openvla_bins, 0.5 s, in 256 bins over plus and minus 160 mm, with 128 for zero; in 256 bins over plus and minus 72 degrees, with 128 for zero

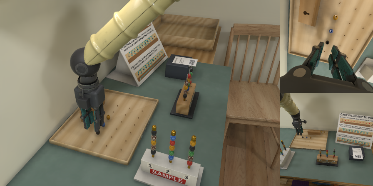R -158 100 848, 0 82 57, 94 19 -27, 26. Base. Camera 1443, 0 -82 -57

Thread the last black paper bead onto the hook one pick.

127 157 149 128 128 128 60 128 128 128
